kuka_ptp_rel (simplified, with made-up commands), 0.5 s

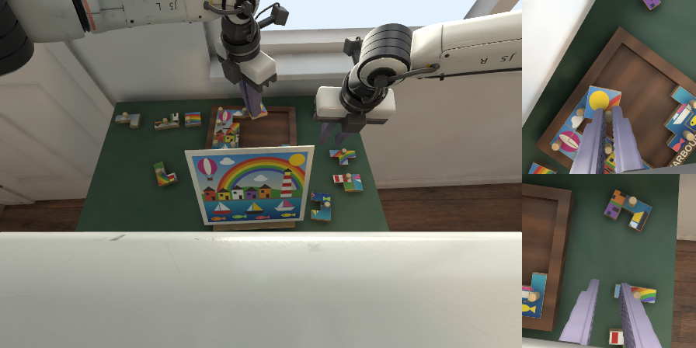R joints 101 37 -119 109 -101 63 77, 473 -166 64, 21 0 -98, -4 -100 -1, 27. L joints 92 10 -106 68 -83 70 10, 554 18 79, 7 -9 -99, -74 -67 1, 10. Torso joints 333. Base. Head 0 62. Camera 134 0 523, 47 0 -88, 0 -100 0

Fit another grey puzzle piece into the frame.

R: PTP_REL {A1 0.70, A2 7.73, A3 -2.06, A4 4.86, A5 -5.08, A6 -1.19, A7 -1.23}
L: PTP_REL {A1 -4.02, A2 -11.23, A3 2.70, A4 -16.38, A5 2.30, A6 2.55, A7 -27.27}
L: GRIP(0.2)
